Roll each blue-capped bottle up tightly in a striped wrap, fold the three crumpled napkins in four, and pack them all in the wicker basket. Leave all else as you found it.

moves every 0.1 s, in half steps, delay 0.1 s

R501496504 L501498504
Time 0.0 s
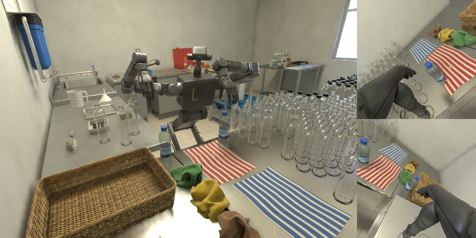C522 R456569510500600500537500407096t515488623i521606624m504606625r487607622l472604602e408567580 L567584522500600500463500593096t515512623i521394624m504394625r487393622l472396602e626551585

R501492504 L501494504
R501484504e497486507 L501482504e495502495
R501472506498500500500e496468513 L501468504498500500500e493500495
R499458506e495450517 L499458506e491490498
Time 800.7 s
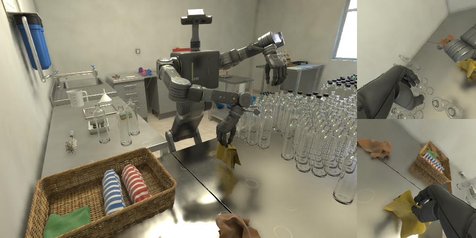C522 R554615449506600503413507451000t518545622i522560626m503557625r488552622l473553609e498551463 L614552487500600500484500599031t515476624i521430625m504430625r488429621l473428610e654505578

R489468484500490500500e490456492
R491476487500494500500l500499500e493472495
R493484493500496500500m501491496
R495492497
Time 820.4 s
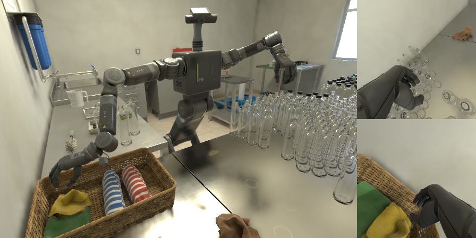C522 R385620393455588484423453457026t515526624i521567625m504567625r488568621l473569609e422538472 L630552493500600500467500595031t515476624i521430625m504430625r488429621l473428610e655505589

R507486505
hold
hold
hold
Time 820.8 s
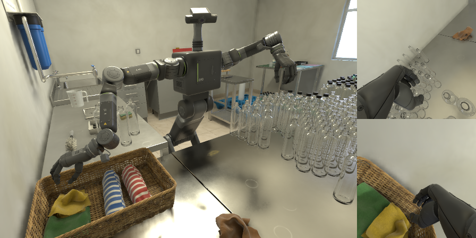C522 R386617393455588484423453457026t515526624i521567625m504567625r488568621l473569609e421537474 L630552493500600500467500595031t515476624i521430625m504430625r488429621l473428610e655505589

hold
hold
R504498501
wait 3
R502498500502496500500
R502498500504492499500m500501500l500501500
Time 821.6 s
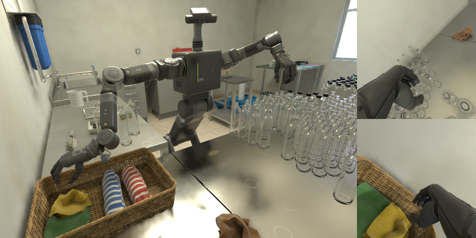C522 R386617393455588484423453457026t515526624i521567625m504567625r488568621l473569609e421537473 L630552493500600500467500595031t515476624i521430625m504430625r488429621l473428610e655505589

R502498502508488498500
R504498501512484498500t500499500i500501500r500501500
R504496501514478497500
R506498499514476497500
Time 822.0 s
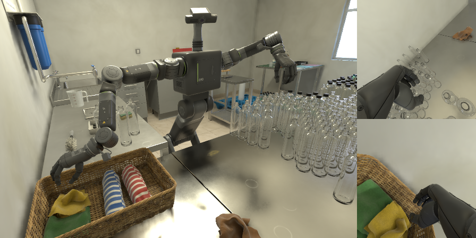C522 R387618393458590486427458447027t515526624i521568626m504568625r488568621l473570609e420537475 L630552493500600500467500595031t515476624i521430625m504430625r488429621l473428610e655505589

R504498499516476497500
R506500499516476499500l500501500
R506500501516476499500
R506502501516474497500t500499500i500501500m500501500r500501500
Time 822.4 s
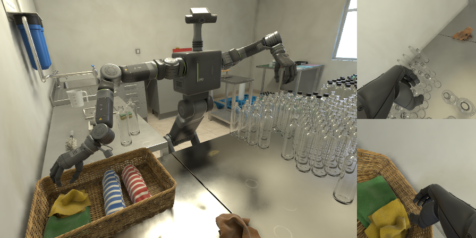C522 R388618393461592489437465431027t515526624i521568626m504568625r488569622l473571609e417535478 L630552493500600500467500595031t515476624i521430625m504430625r488429621l473428610e655505589

R506502501516476497500
R506502501514476497500
R506504501514476497500
R506506501516476497500l500501500
